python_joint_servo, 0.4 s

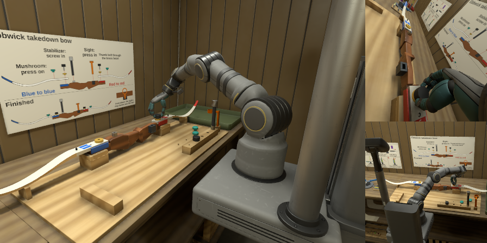R joints 20 57 -24 53 60 74 -96, 585 -200 115, 0 0 -100, 71 71 0, 24, tips 13 20 104, 21 57 105, 4 57 105. Torso joints 582. Base. Camera -30 577 388, 50 -82 -29, -85 -53 3
arm.servo_j([0.355, 0.998, -0.424, 0.917, 1.040, 1.297, -1.681])
arm.gripper.move(0.024)
arm.move_thumb(0.013, 0.020, 0.104)
arm.move_index(0.021, 0.057, 0.105)
arm.move_middle(0.004, 0.057, 0.105)
torso.move(0.582)
base.move(0.000, 0.000, 0.000)

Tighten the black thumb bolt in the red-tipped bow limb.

arm.servo_j([-0.051, 0.722, -0.677, 1.509, 1.083, 0.600, -0.972])
arm.gripper.move(0.009)
arm.move_thumb(0.016, 0.046, 0.095)
arm.move_index(0.018, 0.042, 0.100)
arm.move_middle(0.004, 0.043, 0.099)
torso.move(0.581)
